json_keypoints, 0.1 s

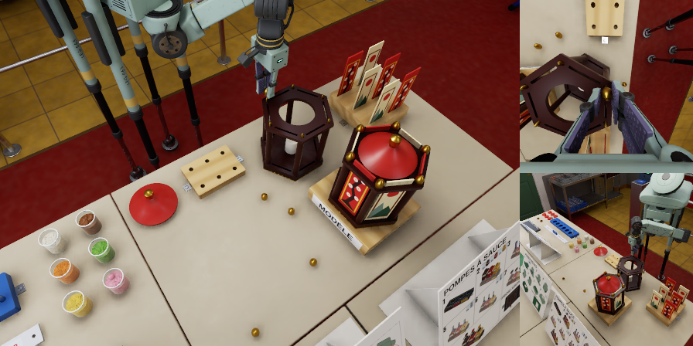R 641 -49 238, 0 0 -100, -94 35 0, 17. Base. Camera 1018 -648 902, -30 46 -84, 82 57 2
{"arm": {"points": [640.9, -49.1, 358.2, 658.0, -55.7, 238.2, 623.5, -43.0, 238.2]}, "base": [0.0, 0.0, 0.000]}

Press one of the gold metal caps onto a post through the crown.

{"arm": {"points": [641.0, -49.0, 355.9, 650.3, -52.7, 235.9, 631.6, -45.7, 235.9]}}
